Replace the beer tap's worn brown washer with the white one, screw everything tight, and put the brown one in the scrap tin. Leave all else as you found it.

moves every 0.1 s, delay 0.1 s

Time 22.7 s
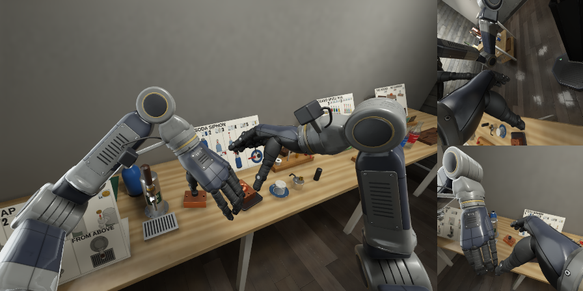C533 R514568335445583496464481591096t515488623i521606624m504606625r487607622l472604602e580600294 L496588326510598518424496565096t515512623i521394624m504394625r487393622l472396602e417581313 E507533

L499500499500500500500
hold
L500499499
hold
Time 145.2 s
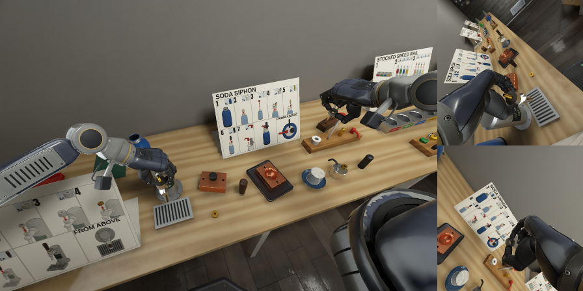C549 R579588358511594532446479581009t518530606i518562608m506545564r490542558l478541552e620569254 L455629326499600500410499457027t514475624i524433625m506433625r490460559l479461554e379568261 E483549

L499500499500469500500e495472495
L499499499500470500500e502464503
L499500499500471500500i498509498r499499499l500499499
L499500498500472500500
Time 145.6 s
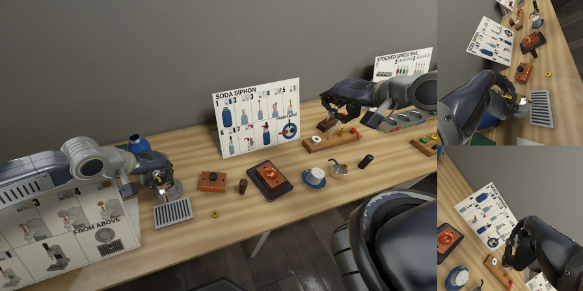C549 R579588358511594532446479581009t518530606i518562608m506545564r490542558l478541552e620569254 L455629326499600500438499422027t515475624i524433625m506434625r490459557l479459552e379554261 E483549

L500500498500472500500e503501507
L499500498500470500500r500498499l500499499
L499500499500463500500e508518517
L500500499500456500500
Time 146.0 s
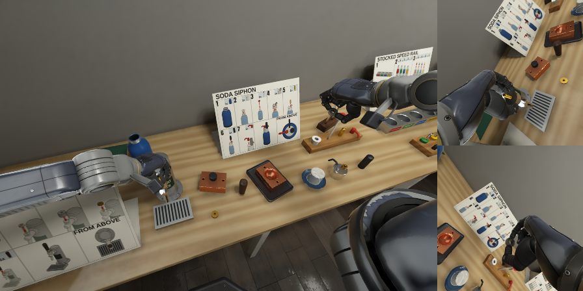C549 R579588358511594532446479581009t518530606i518562608m506545564r490542558l478541552e620569254 L455629326500600499480499402027t515475624i524433625m505434625r490457556l478458551e381558265 E483549

L500499499501450500500e525522536
L500499499500447500500e535518542
Rt499501499 L500499500500445500500
L500500499500444501500e544512539
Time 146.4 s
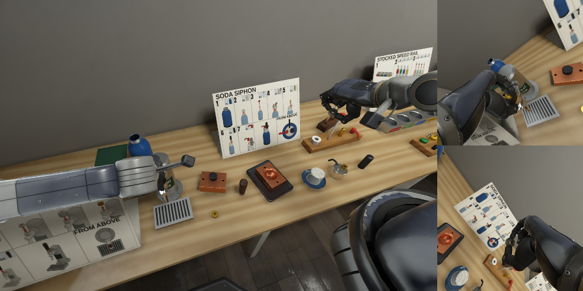C549 R579588358511594532446479581009t518530606i518562608m506545564r490542558l478541552e620569254 L455629326501600500555500416027t514476624i524434625m505434625r490457556l478458551e395568281 E483549

L500500498499448501500e543491534
L500499499499455501500e538476527
L500499499499469500500e525482516
L500499499500486500500e509503505
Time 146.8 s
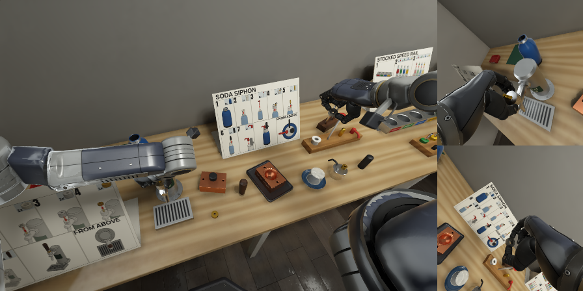C549 R579588358511594532446479581009t517529606i518562608m506545564r490542558l478541552e620569254 L455629326500600500594501466027t513476624i524434625m505434625r490457556l478458551e409562292 E483549

Le502517500
L500500499499499499500t502491498i499505499m500504499
Lt500499500i500501500m500501500
L500499499t500501500i500499500m500499500e501495501
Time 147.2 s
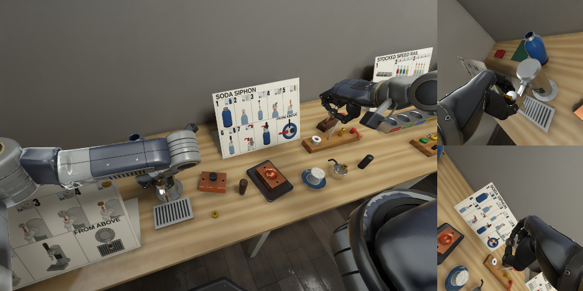C549 R579588358511594532446479581009t517529606i518562608m506545564r490542558l478541552e620569254 L455629326500600500595500469028t513476624i524433626m505434625r490457556l478458551e409567292 E483549

L500499498500499500500t500502500i500497500m500497500e503492502
L500500498t500503500i500496500m500496500e501494501
Lt501505500i500493500m500494500r500501502l500501501e502497501
L499500499500507500500t501503500m501495500r500502504l501502503
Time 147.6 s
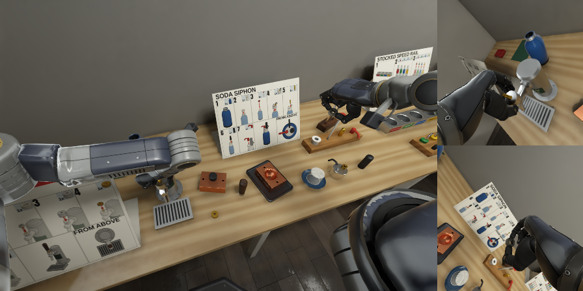C549 R579588358511594532446479581009t517529606i518562608m506545564r490542558l478541552e620569254 L455629326500600500595500470034t513479624i524429626m505430625r490457556l478458551e410564292 E483549

L499499499500523500500t501501500i500497500r500503505l501502506
L499499498500538500500t501500500r500501506l500501504e476483486
L498499498500548500500
L499500498500553500500t501500500r500500504l500500502e462481470
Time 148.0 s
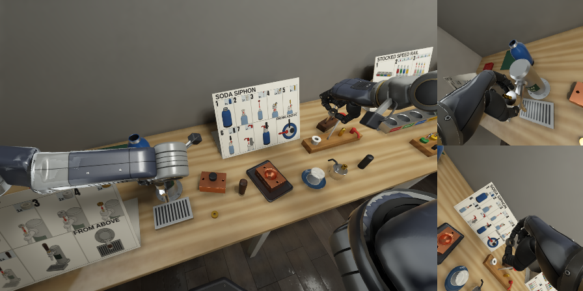C549 R579588357511594532446479581009t517529606i518562608m506545564r490542558l478541552e620569254 L455629326500600500575500434041t514481624i524425626m506425625r490460562l478460556e404560289 E483549

L499500498500555499500r500500502e460481462
L499499498500555499500r500500502
L499499498500553500500l501500501e471480461
L500499499500547499500
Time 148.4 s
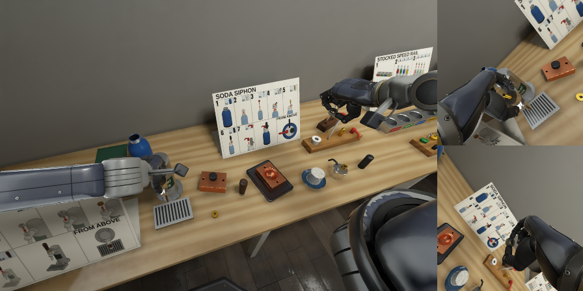C549 R579588358511594532446479581009t517529606i518562608m506545564r490542558l478541552e620569254 L455629326499600499494499400041t515481624i524425626m506425625r490459566l478460558e386550271 E483549

L500499500500536499500l500500501e493477482
L499499500501528499500l500501501
L499499500501524499500e500485493
L499499500500523499500e498496495
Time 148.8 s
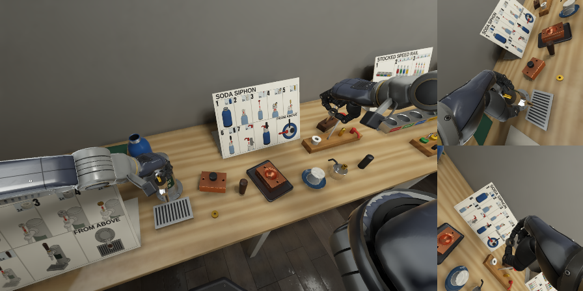C549 R579588358511594532446479581009t517529606i518562608m506545564r490542558l478541552e620569254 L455629326499600500449499414041t515481624i524425626m506425625r490459566l478461559e384541265 E483549

L499499500500523499500e492514494
L499499500501524500500e486534491
L499500498500525500500e487549492
L500499498500525500500e491553494
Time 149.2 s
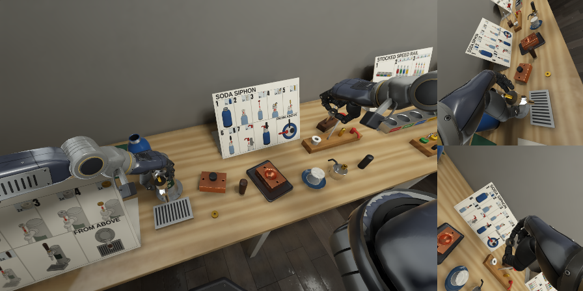C549 R579588358511594532446479581009t517529606i518562608m506545564r490542558l478541552e620569254 L455629326500600500422499437041t515481624i524425626m506425625r490459566l478461559e379553261 E483549

L500499499500527500500e497551497
L500500499500536500500e508549509
L500500499500545500500
L500500499500551500500
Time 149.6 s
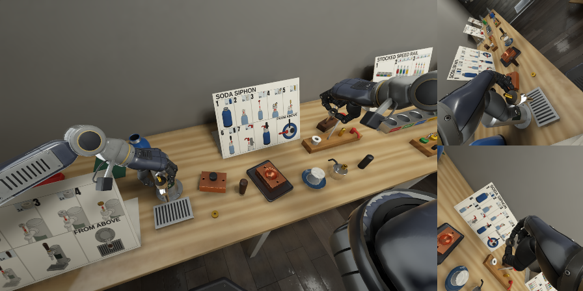C549 R579588358511594532446479581009t517529606i518562608m506545564r490542558l478541552e620569254 L455629326500600500403500476041t515481624i524425626m506425625r490459566l478461559e380570262 E483549

L500500499500554500500t500498500i500504500m500503500e530504540
L500500499500550500500t500490500i500506500m500505500
L500499499501543501500t500493500i500506500m500505500e531492535
L500499498501528501500t500496500i500506500m500505500
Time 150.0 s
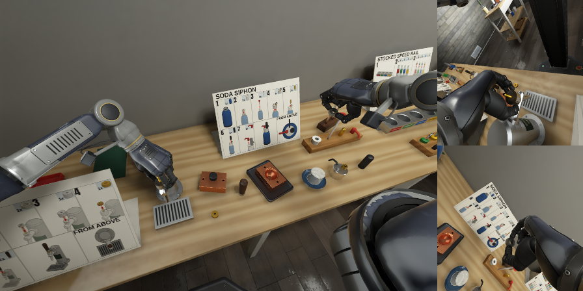C549 R579588357511594532446479581009t517529606i518562608m506545564r490542558l478541552e620569254 L455629326501600500417501555031t515476625i524430626m506430625r490459566l478461559e394573279 E483549

L500499499500512501500t500502500i500505500m500505500
Lt499494499i500503499m500502499
Lt500486497i499505498m500503498r500500497l501499498
L498500499t501482496i499506498m500504498
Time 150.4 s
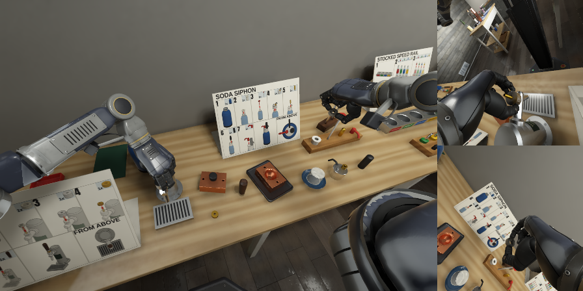C549 R579588357511594532446479581009t517529606i518562608m506545564r490542558l478541552e620569254 L455629326500600500423500564029t515476625i524432626m506432625r490459565l479461559e397573282 E483549

Lt501487497m500504499r500500497l501500497
L499499498501499500500r500500497l500500498
L499499498501487500500l500500498
L499500499500471500500r500500497l500500498e480503480
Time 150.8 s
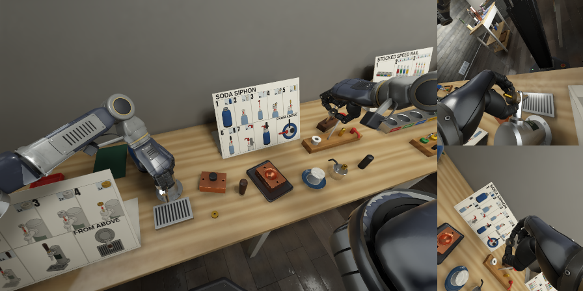C549 R579588357511594532446479581009t517529606i518562608m506545564r490542558l478541552e620569254 L455629326500600500418500557028t515475624i524432626m506432625r490460561l479460556e395573280 E483549

L499500499500457500500r500500497l501499498
L499499498500449500500t502488497l500499498e470502463
L499499499500447500500t502487497i499507498m500505498r500499497l500499498
L500499499501447500500t503485496i499508498m499506498l500499498e477483468
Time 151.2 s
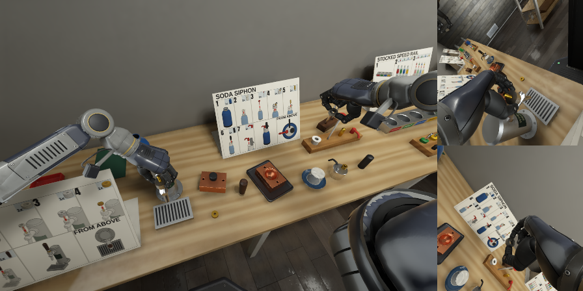C549 R579588358511594532446479581009t517529606i518562608m506545564r490542558l478541552e620569254 L455629326499600499401499490028t515475624i524432625m507432625r490459558l479459553e383573266 E483549

L500499499501454500500t503483496i498509498m499507498e484471479
L500499499501464499500r499499499l500499499
L500500499500469499500t503484496m500506498e496472495
L500500499500470500500t502488497i499507498m500504498r500499499e502466503
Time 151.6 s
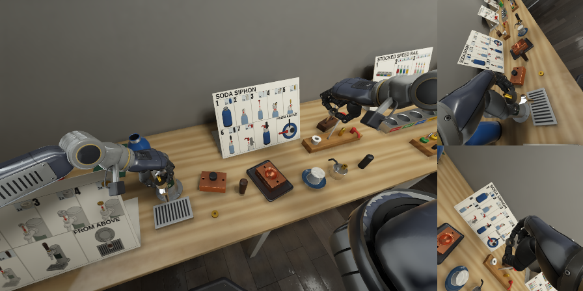C549 R579588358511594532446479581009t517529606i518562608m506545564r490542558l478541552e620569254 L455629326500600500423500436028t515475624i523432626m506432625r490458557l478458551e378561260 E483549

L500500499500471500500r500499499e505470507
L500500499500472500500m500503499
L500499499500472499500
L500500499500470499500t502486497m500504499
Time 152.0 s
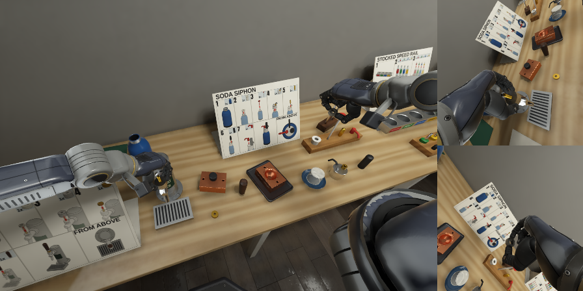C549 R579588358511594532446479581009t517529606i518562608m506545564r490542558l478541552e620569254 L455629326500600500456500410028t515475624i524432625m506432625r490457556l478458551e379555262 E483549

L500500499500463500500t503484496i499508498m500506498e509519518
L500499499500455500500t503483495i499509498
L500499500500449500500e529519539
L500499500500446501500
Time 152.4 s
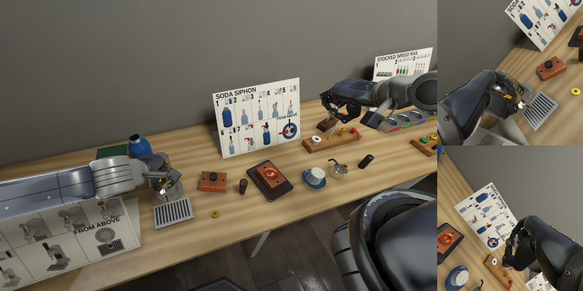C549 R579588358511594532446479581009t517529606i518562608m506545564r490542558l478541552e620569254 L455629326501600500508500400028t515475624i524432625m506432625r490457556l478458551e383561269 E483549

L500499500500444501500t503483496e543520543
L499500500500444501500e546510539
L499500499499448501500e543491533
L499499499499455501500e537476526
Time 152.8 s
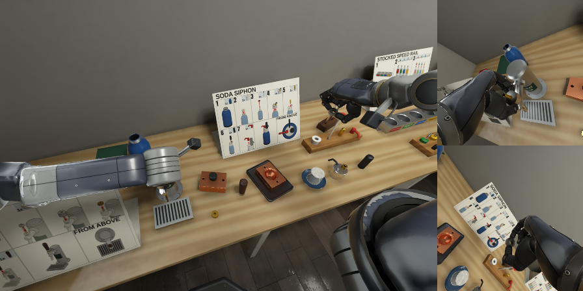C549 R579588358511594532446479581009t517529606i518562608m506545564r490542558l478541552e620569254 L455629326501600500583500445028t514475624i524433625m506432625r490457556l478458551e404566289 E483549

L499499499500470501500
L499499499500487500500e507505504
L499499499t506482495i499508498e500517499
Lt503491498i499504499m500503499e500513499
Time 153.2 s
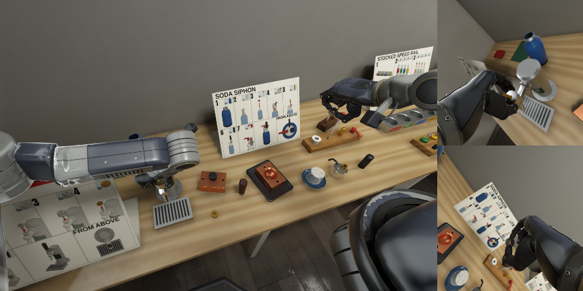C549 R579588358511594532446479581009t517529606i518562608m506545564r490542558l478541552e620569254 L455628326500600501595500469028t514475624i524433625m506432625r490457556l478458551e409563292 E483549

Lt499500500i500501500m500501500
L499499499499499500500t499501500i500499500m500498500e501494501
Lt500502500i500497500m500497500e503491502
Lt501503500i500496500m500496500
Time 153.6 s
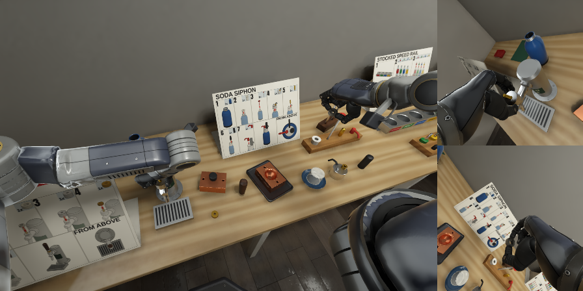C549 R579589358511594532446479581009t517529606i518562608m506545564r490542558l478541552e620570254 L455629326500600501595500470031t513478624i524432625m506431625r490457556l478458551e409566292 E483549

L499500498500499500500t501504500i500494500m500496500r500501502l500501501
L499500498500508500500t501503500m500497500r500503503l501502505e498493499
L499500498500525500500m500498500r500502506l500501503
L499499499500540500500r500501504l501502503
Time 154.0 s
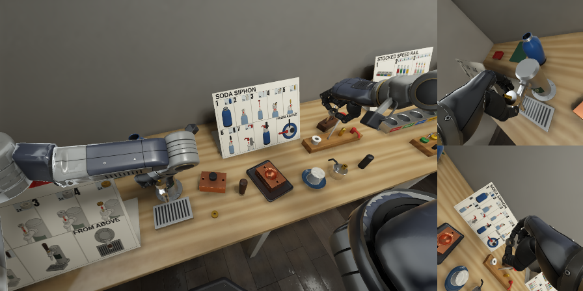C549 R579588357511594532446479581009t517529606i518562608m506545564r490542558l478541552e620569254 L455629326500600500592500461040t514481624i524426625m506426625r490460559l478460554e409563292 E483549

L499499498500549500500r500500503l501502503e468483477
L499499498500553500500r500500502e464479470
L499499498500555500500m500499500r500500502l500500502
L499500498500554500500t501500500r500500502e463482459
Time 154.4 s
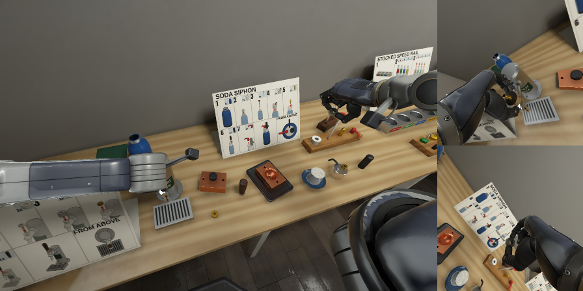C549 R579588358511594532446479581009t517529606i518562608m506545564r490542558l478541552e620569254 L455629326500600500541500409041t514481624i524425625m506426625r490460563l479462557e396555283 E483549

L500500498500552499500r500500502l500500501
L500499499500547499500r500500502l500500502e483477470
L499499499500536499500
L499499500500527499500
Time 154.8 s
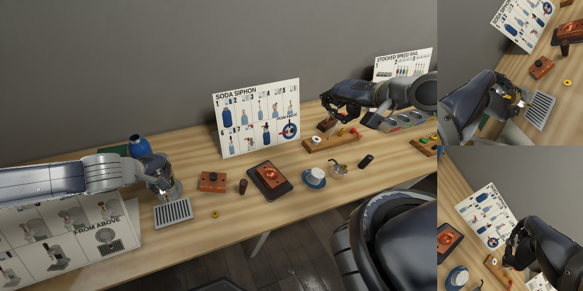C549 R579588358511594532446479581009t517529606i518562608m506545564r490542558l478541552e620569254 L455629326499600499469499405041t515482624i524425625m506425625r490460565l478461559e384547268 E483549

L499499500500524499500e500488494
L499499500501523499500e497498494
L498499500501523500500e491516493
L499499500500524500500e486535491
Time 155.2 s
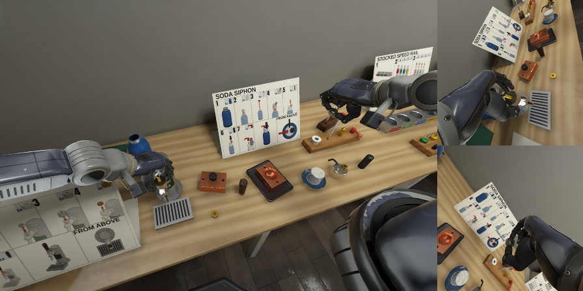C549 R579588358511594532446479581009t517529606i518562608m506545564r490542558l478541552e620569254 L455629326500600500438500422041t515482624i524425625m506425625r490460566l478461560e383541264 E483549

L500499499500525499500e487548492
L500500498500525500500e492551495
L500500498500527500500e499552499
L500500498500537500500e508552508
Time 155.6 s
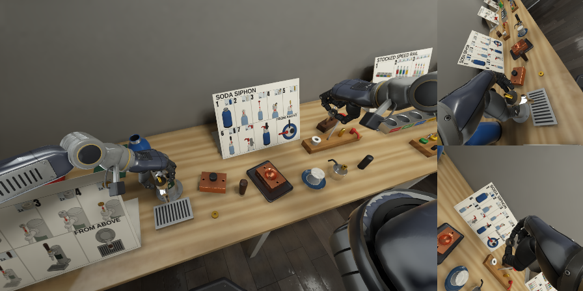C549 R579588358511594532446479581009t517529606i518562608m506545564r490542558l478541552e620569254 L455629326500600500411500455041t515482624i524425625m506425625r490460566l478461560e379565261 E483549

L499499499500546500500
L500500499500552500500
L501500500501554500500t500497500i500504500m500503500e531501542
L501500499500550500500t500490500i500505500m500510500
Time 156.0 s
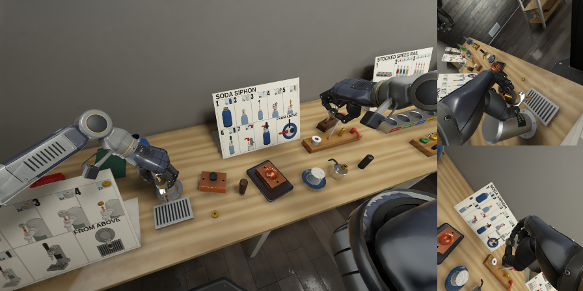C549 R579588358511594532446479581009t517529606i518562608m506545564r490542558l478541552e620569254 L455629326501600500404501527040t515481624i524426625m506425625r490460566l478461560e389575273 E483549

L500499499500542501500t500493500i500505500
L499499499501526501500i500505500m500504500e520493521
L499499499501510501500t499502500i500505500m500499500
L499499498500503501500t499493498i500502499m500502499l501500499
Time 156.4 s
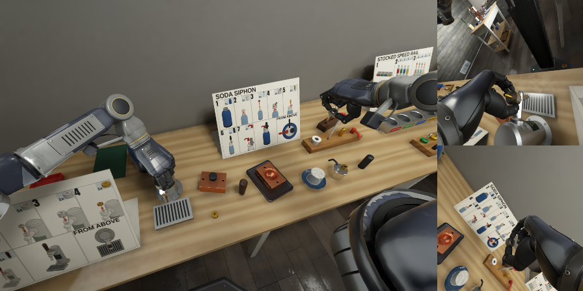C549 R579589357511594532446479581009t517529606i518562608m506545564r490542558l478541552e620569254 L455629326501600500423501563030t516476625i524431626m506432625r490460566l478461560e396573281 E483549

L499500499500499501500t500486497i499504499m500506498r500500497l501500497
L499500499500485501500t501489498i499502499m500505499
L499499499500469500500t501489497i499504499m500506498r500500497l501500497e478504478
L499499499501456500500t501489497r500500497l501499497
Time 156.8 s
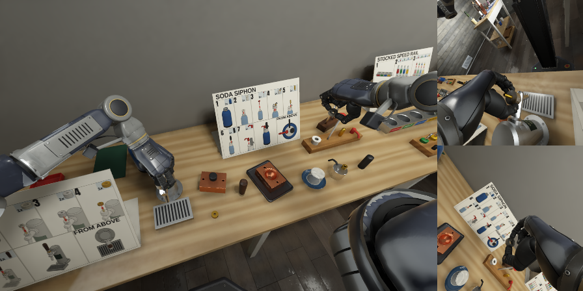C549 R579588357511594532446479581009t517529606i518562608m506545564r490542558l478541552e620569254 L455629326500600500411500545028t515475624i524432625m506432625r490460563l479461557e392574277 E483549

L499499498501448500500e469500462
L499499498501446500500t501488498i499505499m500507498r500500497l500500498
L499499499500448500500t501485497i499506499m500508498r500500497l500500498e477482468
L499499499500455499500t502484496i499507498m500509497l500500498e486472481
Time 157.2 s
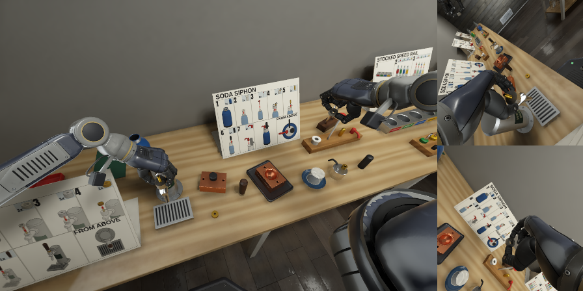C549 R579588358511594532446479581009t517529606i518562608m506545564r490542558l478541552e620569254 L455629326499600500405499469027t515475624i523432625m506432625r490460559l479461554e380571262 E483549

L499500499501464499500r500499498l500499498
L500500499501470500500t502486496m500508497
L500499499500471500500t502489497i499504499m500506498l500499499e503465504
L500500499500471500500r499499499l500499499
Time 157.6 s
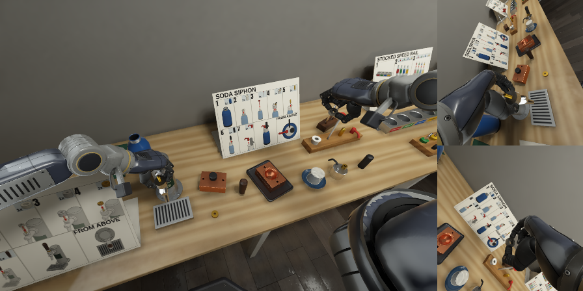C549 R579588358511594532446479581009t517529606i518562608m506545564r490542558l478541552e620569254 L455628326499600500431500427027t515475624i524432625m506433625r490460557l479460552e378556260 E483549

L500500499500471500500
L500499499500471499500r500499499l500499499
L500500499500468499500t502486497i499506499m500507498r500498499
L500500499500460500500t502484496m500508497e510523521
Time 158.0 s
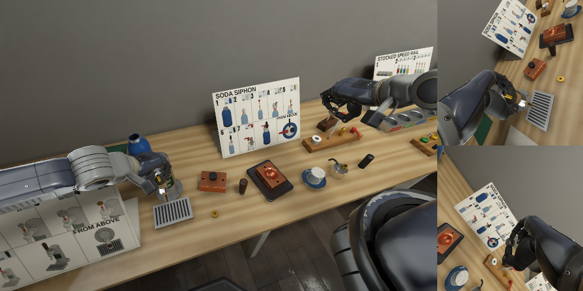C549 R579588358511594532446479581009t517529606i518562608m506545564r490542558l478541552e620569254 L455628326500600500469500405028t515475624i523432625m506433625r490458556l478458551e380557263 E483549

L500499499500454500500t502483496i499507499e520520531
Rt501502499 L500499500500449500500i499507498m500509497
L500499500500445501500e539518545
L500499500500444501500
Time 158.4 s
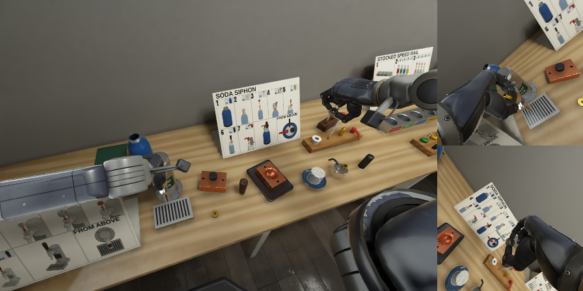C549 R579588358511594532446479581009t518530607i518562608m506545564r490542558l478541552e620569254 L455629326501600500542500409027t515475624i523433625m506433625r490457556l478458551e391565278 E483549

L500500499499445501500e545505538
L499500499499450500500t505482495i499505499e540484531
L499499499499457501500t504486497i500504499m500506498e536473525
L500499499499473501500t501495499i500502500m500503499e523478514
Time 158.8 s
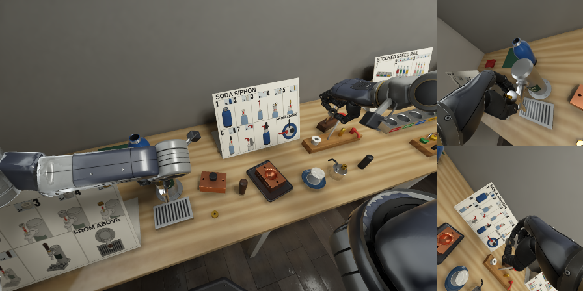C549 R579589358511594532446479581009t518530607i518562608m506545564r490542558l478541552e620570254 L455629326500600500592500460027t514475624i523433625m506433625r490457556l478458551e408562292 E483549

L500499499500489500500t499501500i500499500m500499500
Lt500502500i499498500m500499500e505493502
Lt501503500i500497500m500498500
Lt501504500i500496500m500496500
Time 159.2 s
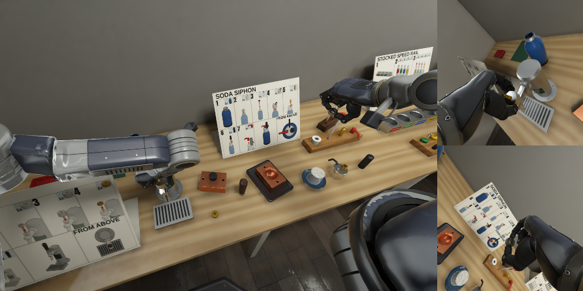C549 R579588358511594532446479581009t518530607i518562608m506545564r490542558l478541552e620569254 L455628326500600501595500470031t513477624i523431625m506431625r490457556l478458551e411558293 E483549

L500499498499500500500t501504500i500496500m500494500r500502503l500501501
L499500498t501503500i500497500r500502507l500502505
L499500498500502500500t501501500i500498500m500498500r500500505l500501504
L499500498500514500500r500500503l501501506
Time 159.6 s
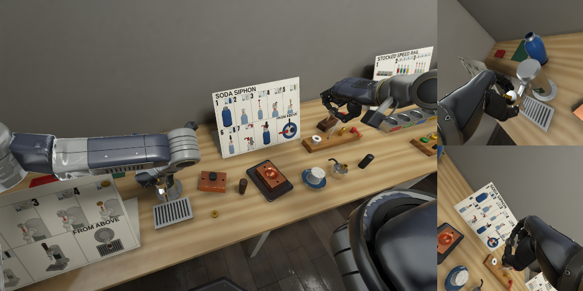C549 R579588358511594532446479581009t518530607i518562608m506545564r490542558l478541552e620569254 L455628326500600500595500468041t514481624i523426625m506425625r490459561l478460554e410557293 E483549

L499500499500530500500i500499500r500500502
L498499499500543500500l501501504e473484482
Rt499501498 L498499498500551500500r500500502e466478474
L499499498500555500500r500500502
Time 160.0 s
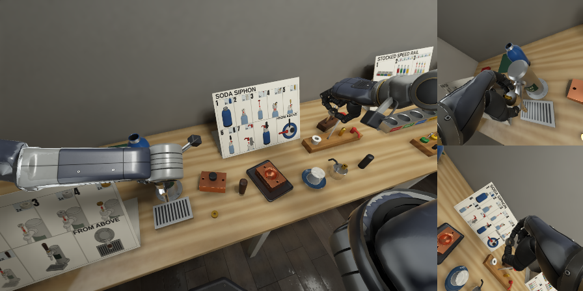C549 R579588357511594532446479581009t518530606i518562608m506545564r490542558l478541552e620569254 L455629326500600500561500421041t514481624i523426625m506425625r490459564l479461559e400551285 E483549

L500500498500555500500e460484461
L499499498500554500500r500501501e467481460
L499500498500553499500r500501501e476477463
L500500498500543499500
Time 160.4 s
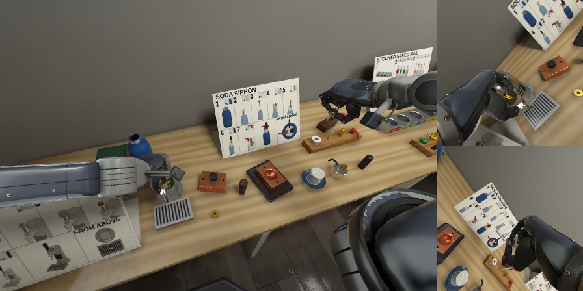C549 R579588358511594532446479581009t518529606i518562608m506545564r490542558l478541552e620569254 L455629326499600499483499401041t514481624i523425625m506425625r490460565l479461560e387543270 E483549

L499498500501531499500e494487485
L499498500500524499500e495496490
L499499500500522499500e494502492
L499499500501523499500e494508494
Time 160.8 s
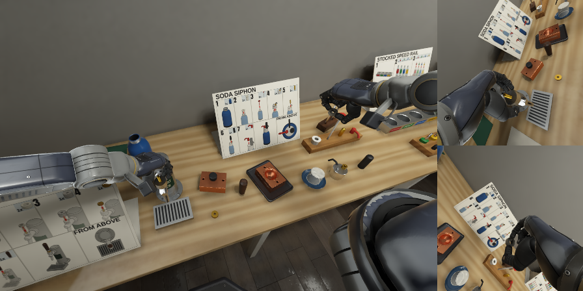C549 R579588358511594532446479581009t518529606i518562608m506545564r490542558l478541552e620569254 L455629326499600499449499414041t514481624i523425625m506425625r490460566l479461560e385540265 E483549

L499499500501524500500e489524493
L499500499500524500500e485544491
L500500498500525500500e487553491
Re500502501 L500499498500525500500e494551496
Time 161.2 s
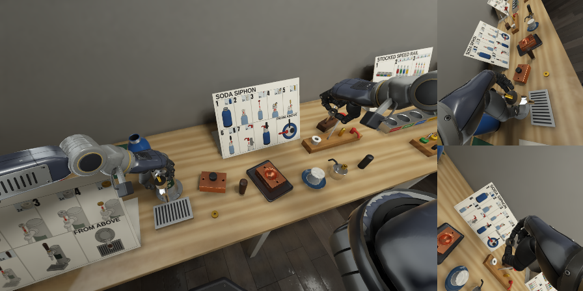C549 R579588358511594532446479581009t518529606i518562608m506545564r490542558l478541552e620569254 L455628326500600500419500441041t514481624i523425625m506425625r490460566l479461560e379555261 E483549

L500499499500531500500e502554502
L500500499500541500500
L500501498500549500500
L500500499500553500500
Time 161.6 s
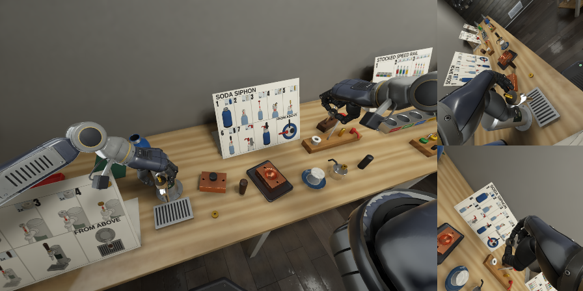C549 R579589358511594532446479581009t518529606i518562608m506545564r490542558l478541552e620570254 L455629326500600500401500485041t514481624i523425625m506425625r490460566l479461560e381572263 E483549

L500500499500553501500t501493500i500506500m500505500e531500540
L500499499500548501500t501490500i500510500
L500498499500536501500t500495500i500504500m500505500
L500499499501519501500t500501500i500504500m500505500e514494514
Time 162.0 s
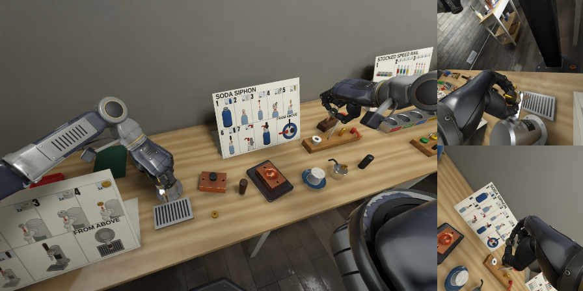C549 R579588357511594532446479581009t518529606i518562608m506545564r490542558l478541552e620570254 L455629326501600499419501559031t516477625i524432625m506430625r490460566l479461560e395574281 E483549

L499499499501507501500t499498500i500501500m500501500
Lt500491498i500504499m500502499r500500499l500500499
L499500499500494501500t500485497i499506499m500504498r500500497l500500497
L499500499500479500500l501500497
